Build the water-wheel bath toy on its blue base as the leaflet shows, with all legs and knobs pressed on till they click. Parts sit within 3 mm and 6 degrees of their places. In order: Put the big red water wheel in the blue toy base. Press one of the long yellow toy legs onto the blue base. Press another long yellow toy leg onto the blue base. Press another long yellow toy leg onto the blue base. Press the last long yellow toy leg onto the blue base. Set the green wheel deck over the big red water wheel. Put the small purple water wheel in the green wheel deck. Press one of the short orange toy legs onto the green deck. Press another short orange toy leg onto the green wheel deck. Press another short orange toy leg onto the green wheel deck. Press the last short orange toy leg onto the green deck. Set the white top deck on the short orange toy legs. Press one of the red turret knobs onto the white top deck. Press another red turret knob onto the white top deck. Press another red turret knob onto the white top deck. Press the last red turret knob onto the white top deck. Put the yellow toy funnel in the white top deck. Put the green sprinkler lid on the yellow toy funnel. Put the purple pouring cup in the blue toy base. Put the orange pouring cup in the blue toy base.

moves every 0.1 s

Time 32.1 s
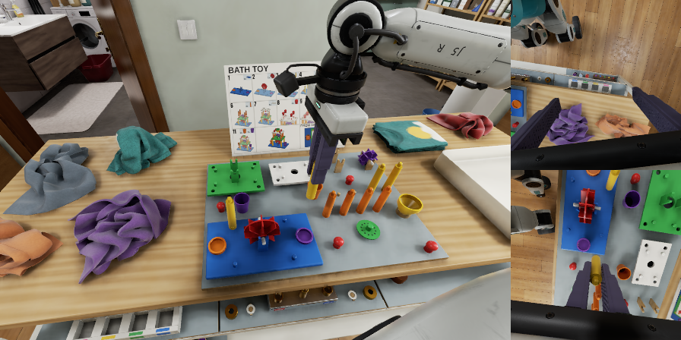C543 R527583331500600500486500599017e601528313 L398545253500600500409500458128e376511190 E476543

R455494471
R455494471e463486517
R455495471
R456497471
R456502471
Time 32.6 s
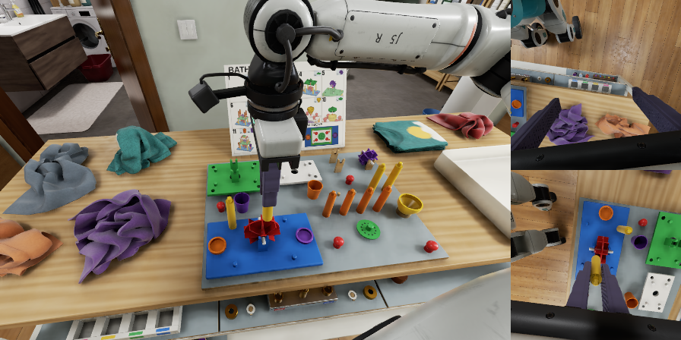C543 R505580316501600500486500599017e579521322 L398545253500600500409500458128e376511190 E476543

R459513473
R465526477
R475538484e474512506
R486544491
R494539497
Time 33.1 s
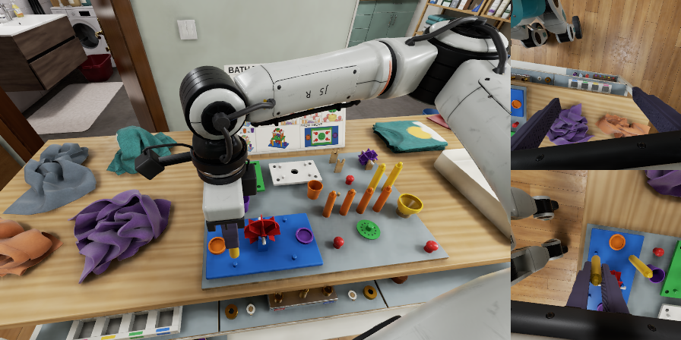C543 R489598304501600500486500599017e560525326 L398545253500600500409500458128e376511190 E476543

R498530500
R500516500
hold
hold
R501502501
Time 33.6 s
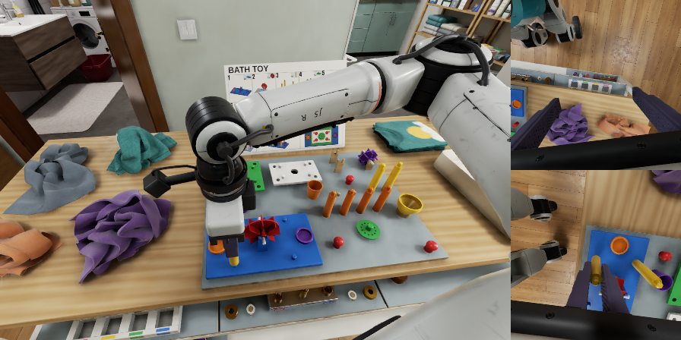C543 R488604304500600500486500599017e560530326 L398545253500600500409500458128e376511190 E476543

R501504501
R500507500
R500508500
R500508500
R500509500
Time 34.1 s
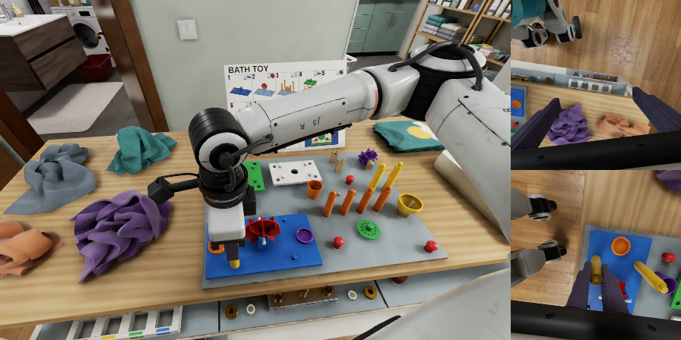C543 R488608304500600500486500599017e560532327 L398545253500600500409500458128e376511190 E476543

R500509500
R500508500
R500508500
hold
hold
R500504500500500500513
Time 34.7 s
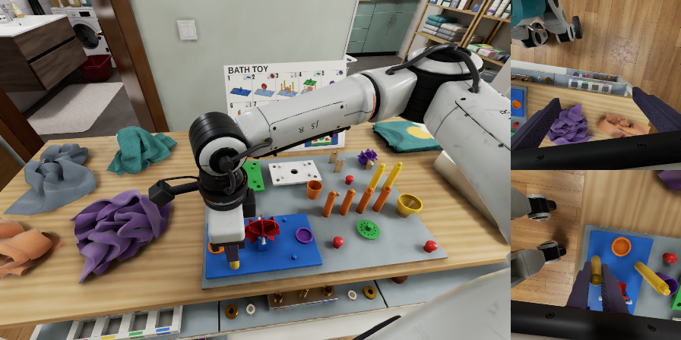C543 R488609305500600500486500599017e559532327 L398545253500600500409500458128e375511190 E476543

R500500500
hold
R500499500
hold
hold
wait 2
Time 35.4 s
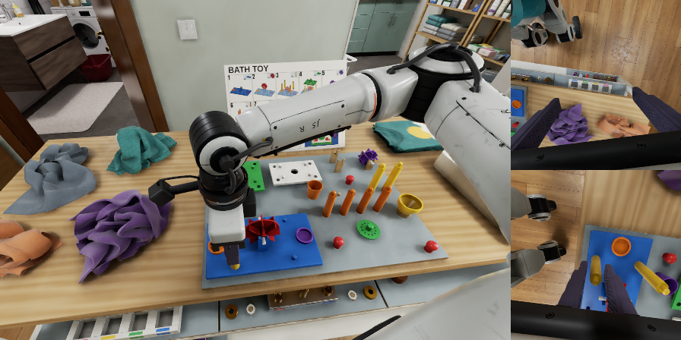C543 R488609304500600500486500599030e560532327 L398545253500600500409500458128e376511190 E476543

R500483500
R502465501
R508457504
R515457508e519478495
R527468516e530484493
